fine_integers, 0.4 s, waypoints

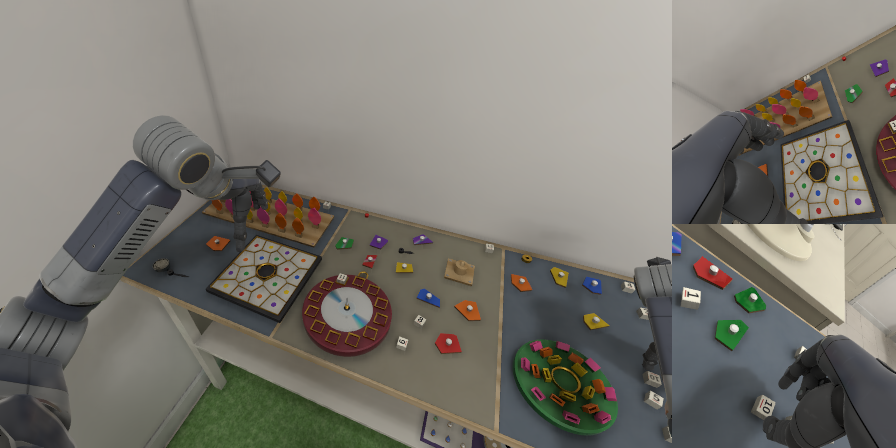R 459 -579 830, 0 0 -100, -34 -94 0, 19, tips 15 23 125, 15 70 126, 6 43 74, -10 40 66, -21 39 59. L 527 223 1051, 0 0 -100, -100 0 0, 96, tips 15 12 123, 21 -106 124, 4 -106 125, -13 -107 122, -28 -104 102. Base. Camera 104 -2 1441, 74 11 -66, 14 -99 -1
45913,-57899,83019,-30917,5370,10,1860,1482,2317,12474,1509,7031,12586,585,4322,7376,-991,4015,6578,-2094,3910,5946,52724,22262,105078,-22217,22204,5,9600,1508,1200,12309,2108,-10567,12423,400,-10621,12530,-1252,-10690,12154,-2812,-10438,10222,0,0,0

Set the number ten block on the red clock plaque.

45893,-57881,80500,-30962,5316,-2,727,1489,3114,12476,1512,6240,12593,620,4323,7350,-997,4004,6573,-2142,3929,5901,52703,22226,105086,-22226,22221,8,9600,1508,1200,12309,2108,-10567,12423,400,-10621,12530,-1252,-10690,12154,-2812,-10438,10222,-16,93,2
